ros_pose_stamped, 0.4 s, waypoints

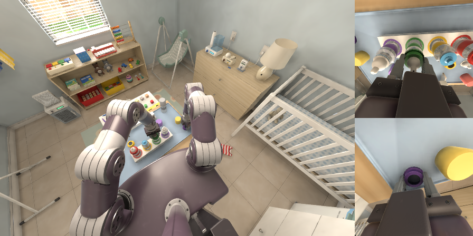R 378 -342 24, 0 1 -100, 100 -3 0, 47. L 385 -68 139, 1 0 -100, 10 99 0, 46. Base. Camera -1 -38 944, 46 -26 -85, -50 -87 0
right_pose: {position: {x: 0.3785, y: -0.3423, z: 0.0240}, orientation: {x: -0.719, y: -0.695, z: -0.002, w: 0.003}}
right_gripper: {position: 0.0466}
left_pose: {position: {x: 0.3850, y: -0.0680, z: 0.1394}, orientation: {x: 0.050, y: 0.999, z: -0.001, w: 0.007}}
left_gripper: {position: 0.0464}
base: {forward: 0.0000, left: 0.0000, turn_left: 0.000}

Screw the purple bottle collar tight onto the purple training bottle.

right_pose: {position: {x: 0.3813, y: -0.3328, z: 0.0713}, orientation: {x: -0.675, y: -0.738, z: -0.003, w: 0.003}}
right_gripper: {position: 0.0370}
left_pose: {position: {x: 0.3871, y: -0.0689, z: 0.1396}, orientation: {x: 0.050, y: 0.999, z: -0.002, w: 0.008}}
left_gripper: {position: 0.0630}
base: {forward: 0.0000, left: 0.0001, turn_left: 0.000}
